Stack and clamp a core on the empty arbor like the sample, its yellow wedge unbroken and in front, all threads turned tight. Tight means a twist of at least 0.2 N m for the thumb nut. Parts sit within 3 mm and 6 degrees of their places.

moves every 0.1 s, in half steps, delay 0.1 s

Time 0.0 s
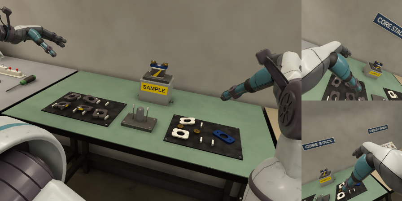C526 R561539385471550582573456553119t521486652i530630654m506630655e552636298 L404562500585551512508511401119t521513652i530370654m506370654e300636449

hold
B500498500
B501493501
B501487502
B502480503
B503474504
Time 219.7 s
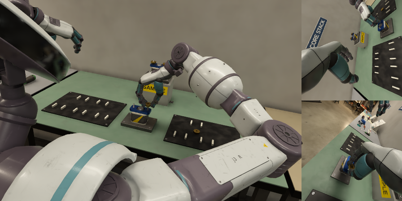C526 R507606473498600501404498528016t520539653i533575654m508576654e588583377 L415562494492582556409516463068t522486654i530398655m506398655e294558421

R500508500
R500502500
R500500500e502492499
R502498499
R500498497
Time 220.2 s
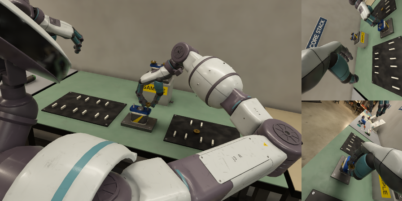C526 R507605473498600501404498528016t520539653i533575654m508576654e588582377 L415563494492582556409516463068t522486654i530398655m506398655e294558421

R500498497
R502500499
R501504502
hold
R497504500
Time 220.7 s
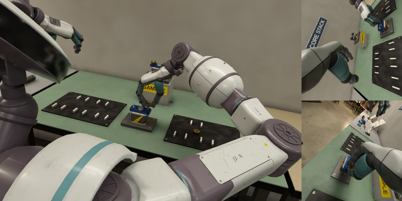C526 R507606473498600501404498528016t520539653i533575654m508576654e588582377 L415562494492582556409516463068t522486654i530398655m506398655e294558421

hold
R499502498
R500500497
R503500498
R503500500
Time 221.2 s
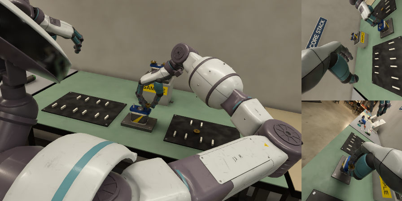C526 R507606473498600501404498528016t520539653i533575654m508576654e588582377 L415563494492582556409516463068t522486654i530398655m506398655e294558421

hold
R501502502
R500502503
R498504501
R499504498
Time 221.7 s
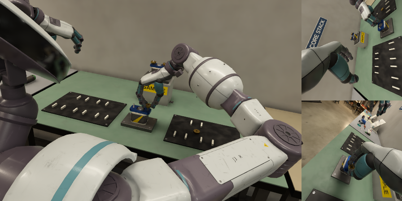C526 R507607473498600501404498528016t520539653i533575654m508576654e588582377 L415563494492582556409516463068t522486654i530398655m506398655e294558421

hold
hold
R500500500
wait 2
R500504500
R500510500
R500512500
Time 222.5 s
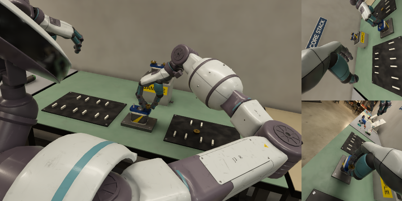C526 R507608473498600501404498528016t520539653i533575654m508576654e588583376 L415563494492582556409516463068t522486654i530398655m506398655e294558421

R500510500
R500506500
R500504500
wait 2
R500504500498536501500
R500504500497572500500e530478451
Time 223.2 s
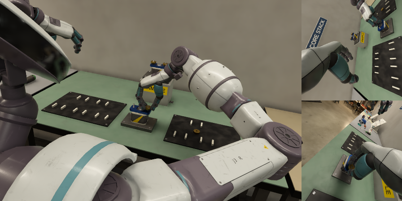C526 R507609473498600501404498528016t520539653i533575654m508576654e588584376 L415563494492582556409516463068t522486654i530398655m506398655e294558421

R500504500500586500500
R501504502500584500500
R503504500500582500500
R503504500500582500500t503517495
R503504500500584500500
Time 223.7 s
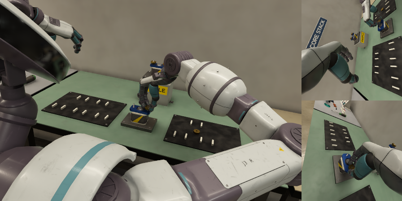C526 R506609473498600500444499583016t519539653i533574654m508576654e594578367 L415562494492582556409516463068t522486654i530398655m506398655e294558421

R503504500500586500500
R503504500500590497500
R503504500500596497500
R501502502498602497500e457476572
R501502502496608498500t500517495i498491497m500492497
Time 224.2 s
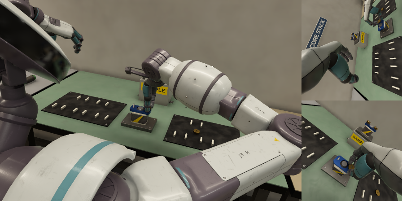C526 R507609473497600501520500598016t522539653i533576654m508575654e590574373 L415562494492582556409516463068t522486654i530398655m506398655e294558421

R501502502498610497500e432480595
R502502499498608497500e427472591
R500502500495600497500e430434576
R502502499495588497500e435392554
R502500499496580495500e437378537
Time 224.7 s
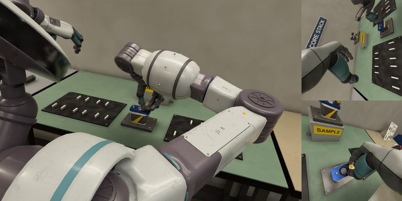C526 R506610473496600501591503540016t522538653i533575654m508574654e575566393 L415563494491582556409516463068t522486654i530398655m506398655e294558421

R503500498496588498500e427386537
R503502498496600498500e425408537
R503500500496586498500t507516495m500495497e436430528
R501500502499556498500t511515496i499492497m500497498e455454518
R502500503500536500500t514513497e472466507
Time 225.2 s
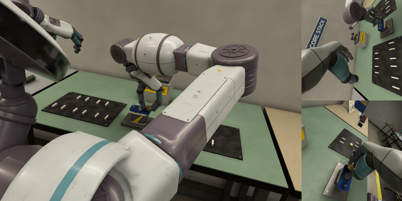C526 R507610473498600501593502463012t511541651i533575654m508571653e558539402 L415563494492582556409516463068t522486654i530398655m506398655e294558421

R502500503500530500500t516514497e478474505
R504500505500530500500i498491497e474470505
R502502506498530501500t517514497e450428498
R504502505500530500500e425396493
R507500505500526500500t518514496i498490496m500499500e428410493
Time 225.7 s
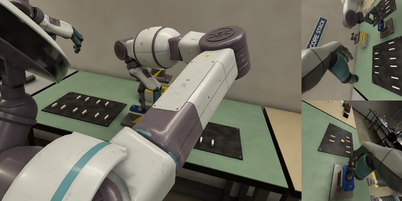C526 R506609472498600500578502437011t512542651i533575654m508570652e549528403 L415562494492582556409516463068t522486654i530398655m506398655e294558421

R508502507500516500500e462458497
Rt515514496m500498499e489488499
R509502505
Rt514517495m500498499
Rt509511498i499493498m500499500
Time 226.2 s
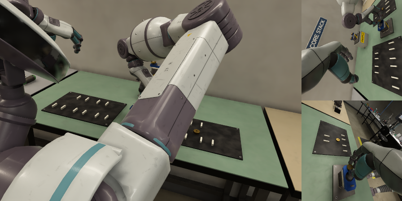C526 R506609472498600500569502428013t516539652i533576654m508569651e539516402 L415562494492582556409516463068t522486654i530398655m506398655e294558421

Rt501502500i500499500m500501500
Rt500499500i500501500
Ri500501500m500502500
Rt502500500i500502500
Ri500502500m500502501
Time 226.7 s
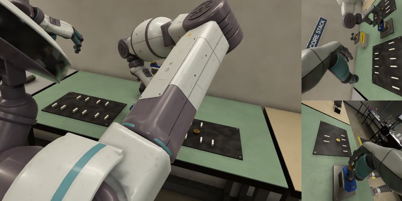C526 R506609472498600500569502428017t513536652i533577654m508570651e539516402 L415562494492582556409516463068t522486654i530398655m506398655e294558421

Rt503498500i500504500m500505501
Rt506493500i500509500m500515502
Rt509488500i501512501m501522502
Rt509485500i501513501m501519502
Rt505485501i500513501m501513501
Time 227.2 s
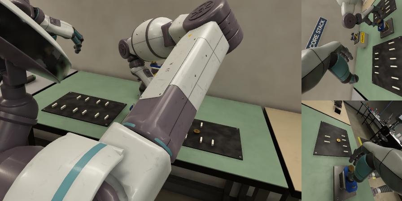C526 R507610473498600500569502428041t520527652i533588654m509588654e539516402 L415563494492582556409516463068t522486654i530398655m506398655e294558421

Rt500492501i500509500m500507501
Rt498497501
Rt498501500i500501500
R500500500500498500500i500499500
R500498500500492500500
R500494500500484500500
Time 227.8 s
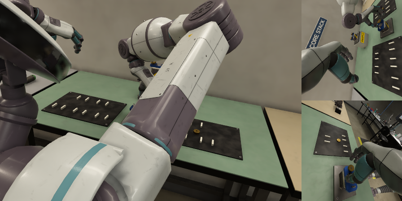C526 R507610473498600500570502428061t521517653i534599655m509598655e539516402 L415563494492582556409516463068t522486654i530398655m506398655e294558421

R500486500502476499500
R500484500503460500500
R500488500503434500500
R502496499500412500500e552502466
R499500498502404499500e575526463
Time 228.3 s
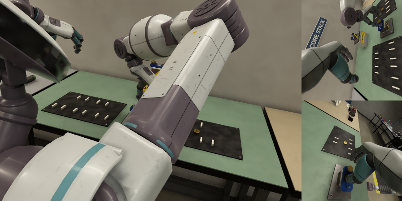C526 R507607473498600501589502455060t521518653i534598655m509598655e542513398 L415563494492582556409516463068t522486654i530398655m506398655e294558421

R500504500503404500500e592542458
R500504500503404500500e600554452
R502500499503402500500e607572446
R502502499504402502500e606576437
R502502499502404503500e602584432
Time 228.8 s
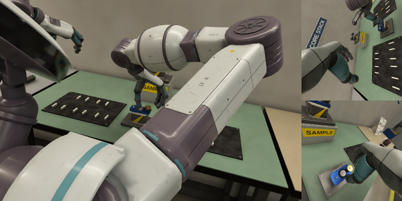C526 R507607473499600499592501540060t521518653i534598655m509598655e565525388 L415563494492582556409516463068t522486654i530398655m506398655e294558421

R502502499502404503500
R503502500502404503500e576554422
R500500500504404502500
R500500500502408503500e553540432
R502502499502416503500
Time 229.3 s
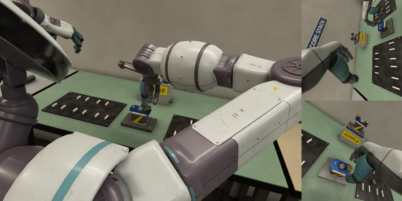C526 R507607473499600500528500596060t521518653i534598655m509598655e585540370 L415562494492582556409516463068t522486654i530398655m506398655e294558421

R503502500502422503500
R501502502501426504500
R501502502501428504500e514536489
R501502502501432504500
R497500502509452508500
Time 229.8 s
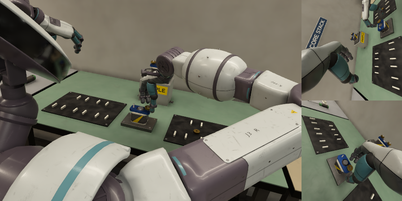C526 R507607473499600501458499591060t521518653i534598655m509598655e593550362 L415563494492582556409516463068t522486654i530398655m506398655e294558421

R495502507520480515500
R493500508526496520500
R492500506527500522500e520534464
R495500504520502515500
R497502502
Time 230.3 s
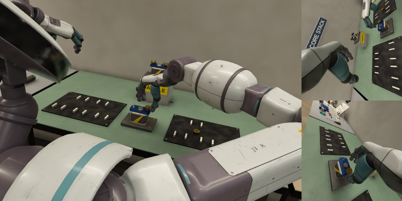C526 R505606475487598517441478578060t521518653i534598655m509598655e597559356 L415563494492582556409516463068t522486654i530398655m506398655e294558421

hold
hold
hold
hold
R482500506500498500500
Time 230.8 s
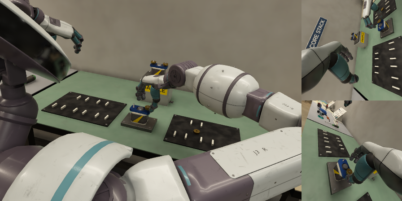C526 R505606476484597521442474577060t521518653i534598655m509598655e598560355 L415563494492582556409516463068t522486654i530398655m506398655e294558421

R466500515
R464500519
R472498520500500500500t501506500
R482498522t500510500
R493500526t497513500e489494519
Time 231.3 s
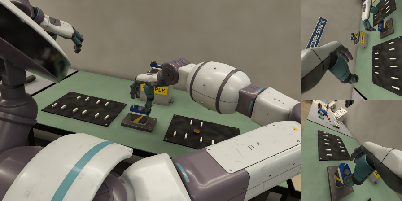C526 R498606478484597520442475577069t525509653i534598655m509598655e595560360 L415562494492582556409516463068t522486654i530398655m506398655e294558421

R504500528t494513500
R513502526
R522502521t489507499
R526504510t491500499
R527504499t493496500
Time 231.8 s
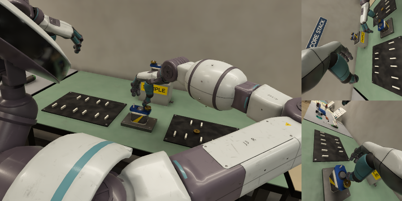C526 R499606484484597520442474577051t521527653i534598655m509598655e593559364 L415563494492582556409516463068t522486654i530398655m506398655e294558421

R524502489t496493500
R518502481t499490501
R510502477t502488501
R500504474t505485501
R490504475t507484501e506494488
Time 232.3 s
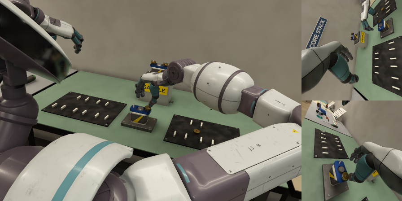C526 R504606481484596521442474577051t512527652i534598655m509598655e596561360 L415563494492582556409516463068t522486654i530398655m506398655e294558421

R481504479t510485502e501490494
R474506487t513490502
R470506498t516498502
R475502510t512505501
R484500518t507509500
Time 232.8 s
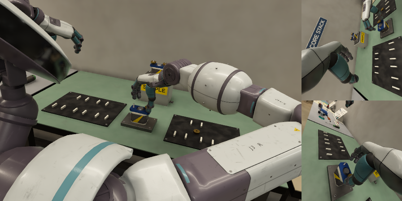C526 R499606478484597520441474577072t524506653i534598655m509598655e596559359 L415562494492582556409516463068t522486654i530398655m506398655e294558421

R492500522t502510500
R501500524t499510500
R510500523t497509500
R519502518t495507500
R526504510t492503500
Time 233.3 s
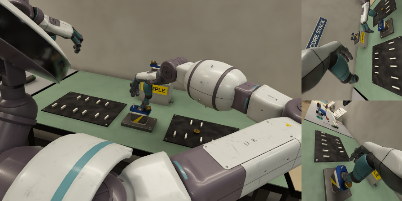C526 R498606483484597520442474577059t533519653i534598655m509598655e594560364 L415562494492582556409516463068t522486654i530398655m506398655e294558421

R528504500t490499500e506500488
R528504490t488494500
R524504481t486489500
R517506476t487484501
R509504473t488477501
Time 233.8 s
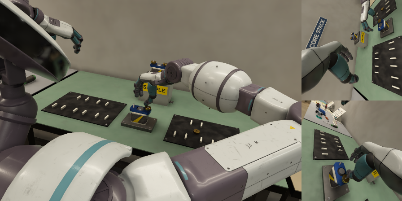C526 R502606482484596521442473577042t524536651i534598655m509598655e595560361 L414563494492582556409516463068t522486654i530398655m506398655e293558421

R500502472t491471502
R492500473t497466502
R481504479t506468502
R475510494t511476501
R476510509t511487501
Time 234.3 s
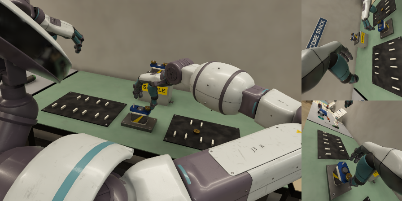C526 R501605477485597521441474577071t510506651i534598655m509598655e596560359 L415562493492582557408516463068t522486654i530398655m506398655e294558421

R485502520t510498501e489492519
R492498522t508506502
R500498523t505512501
R509502524t500517501
R517504522t497521501
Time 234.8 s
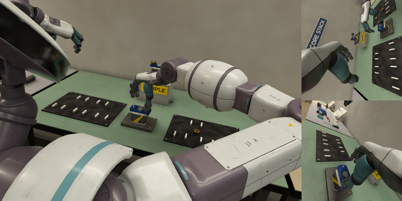C526 R498606481484597520442475577080t530498653i534598655m509598655e594559363 L415562493492582557409516463068t522486654i530398655m506398655e294558421

R524504517t494522500
R529502508t490521500
R530504499t485515499
R528502490t481511500
R522500485t477506500
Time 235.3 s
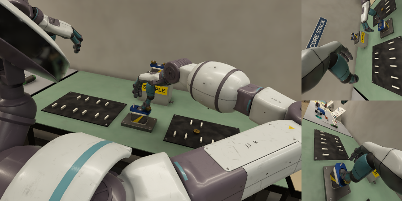C526 R501607482484597520443474578056t542522652i534598655m509598655e595560362 L414562494492582556409516463068t522486654i530398655m506398655e293558421

R513498484t475501500e509496480
R506498485t473496500
R500498490t472494499
R495498497t472491498
R492498506t471490497
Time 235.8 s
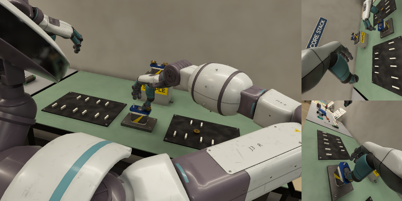C526 R499607477484596521443474578050t528528652i534598655m509598655e596560359 L414562494492582556409516463068t522486654i530398655m506398655e294558421

R491498515t473490497
R497498522t475492497
R504500528t477495497
R514502530t478498497
R525504531e496502511
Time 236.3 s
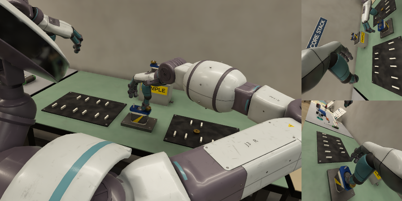C526 R495606480483597520444474578064t521514653i534598655m509598655e594559363 L414562493492582557409516463068t522486654i530398655m506398655e294558421

R534506527t477503497e500502503
R540508522t474505496
R544508514t472504496
R542506498t477494496
R521500481t508497502
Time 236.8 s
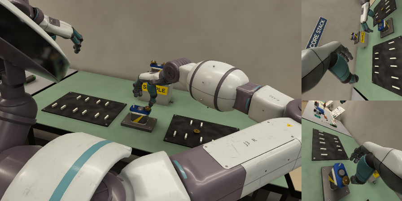C526 R502607484484597520443474578059t501519650i534598655m509598655e594559363 L415563494492582556409516463068t522486654i530398655m506398655e294558421

R506496475t517499503
R495498474t519500503
R495502474t512500501
R498502471t512501501
R501500469t514503501
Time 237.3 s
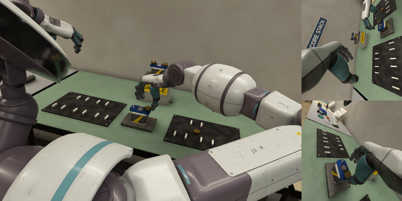C526 R504607478485597521442474577063t514515652i534598655m509598655e597561357 L415563494492582556409516463068t522486654i530398655m506398655e294558421

R501498479t510504501e508496484
R501498492t502501500e501492492
Rt498500500
Rt496499500
hold
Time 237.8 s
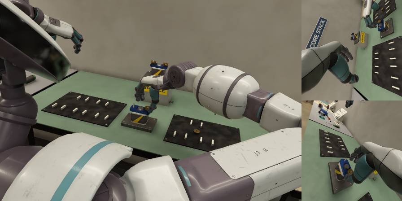C526 R504607474484597521442474577060t523518653i534598655m509598655e598560354 L415563494492582556409516463068t522486654i530398655m506398655e294558421

hold
hold
R497500512
R493500526
R483502521
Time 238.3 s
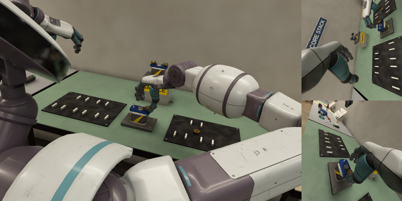C526 R503606476484597521442474577061t521517653i534598655m509598655e598560355 L415562494492582556409516463068t522486654i530398655m506398655e294558421

R477500510
R473500508t499507500
R476500514t501510500
R482502522t501513500
R490502529t498516499
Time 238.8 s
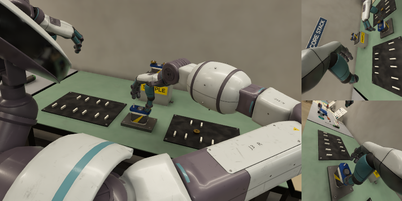C526 R498606478485597520442475577070t525508653i534598655m509598655e595559360 L415562494491582557409516463068t522486654i530398655m506398655e294558421

R501502530t495517499e492498519
R513502526t492512499e496500511
R522502518t490506499e502504499
R523502507t494500500e503506495
R524500499t497496500
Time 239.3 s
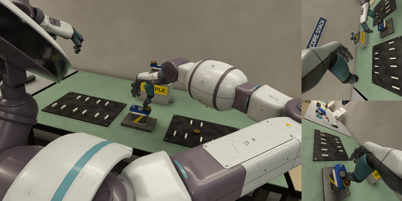C526 R500607484484597520442474577051t520527652i534598655m509598655e594559364 L415563494492582556409516463068t522486654i530398655m506398655e294558421

R521502491t499494501
R516502482t500491501
R509502475t502489501
R499504473t504486501
R490504475t507485502
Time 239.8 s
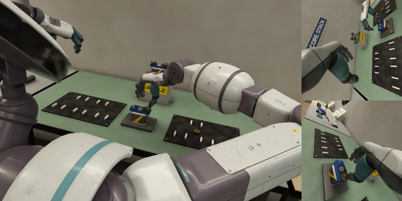C526 R504606481484596521442474577051t514527652i534598655m509598655e596561360 L415563494492582556409516463068t522486654i530398655m506398655e294558421

R481506479t510485502
R474508487t513487502
R470510498t515491501e491492515
R472512510t515496501
R479512519t511501501
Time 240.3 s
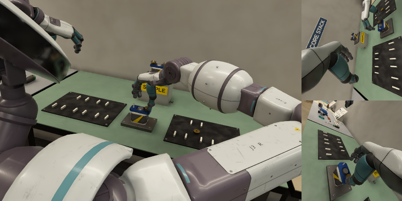C526 R500605478485597520441475577070t522508653i534598655m509598655e596559359 L415562494492582557409516463068t522486654i530398655m506398655e294558421

R489508524t505506500
R501500524t500508500
R512500521t498508500
R520502515t492507500
R526504510t489505500
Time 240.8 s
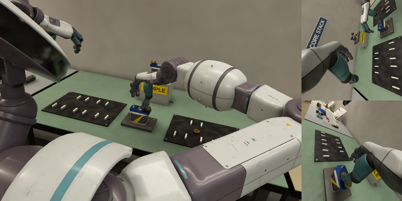C526 R498606483484597520442474577063t537515653i534598655m509598655e594559364 L415562494492582556409516463068t522486654i530398655m506398655e294558421

R528504503t485504500
R530502496t482501500
R530502489t479498500e511496479
R526500485t476494500e510494477
R518498481t473489500e508500481
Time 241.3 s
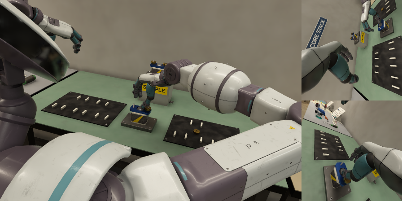C526 R501607481483596520443474578049t540529652i534598655m509598655e595560361 L414563494492582556409516463068t522486654i530398655m506398655e293558421

R511498481t471484501
R503498488t470482500
R496502495t471479499
R492506506t470480497
R491508515t472483496
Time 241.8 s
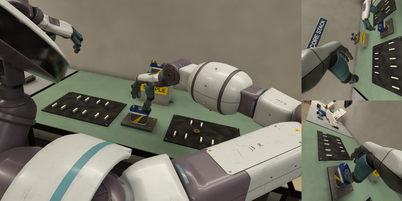C526 R499605477484596521443474578058t524520653i534598655m509598655e596559359 L415562493492582557409516463068t522486654i530398655m506398655e294558421

R496510524
R500512528t485500498
R502514529t494505499
R509514524t500507501
R516514518t504509501e501508502
